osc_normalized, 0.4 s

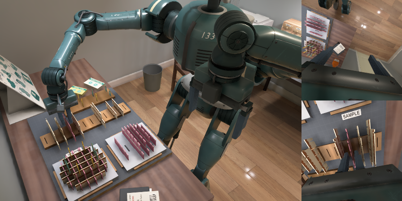R 541 -259 88, 0 0 -100, 99 -16 0, 18. L 395 284 383, 0 0 -100, 0 100 0, 110. Base. Camera 778 477 771, -53 -56 -64, -73 69 0

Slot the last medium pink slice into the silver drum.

[0.002, -0.001, -0.010, 0.013, -0.002, 0.001, 1.00, 0.000, 0.000, 0.000, 0.000, 0.000, 0.000, -1.00, 0.000, 0.000, 0.000]
